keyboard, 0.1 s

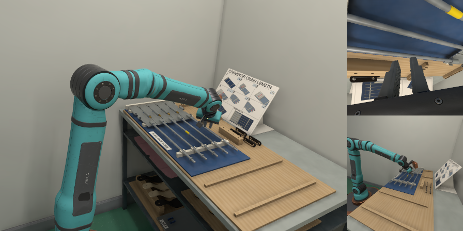R 216 607 1283, 12 81 57, -94 -10 33, 17. Camera 705, 3 40 91, 100 -7 0

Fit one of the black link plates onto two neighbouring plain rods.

> d9 w3 k2 e7 j1
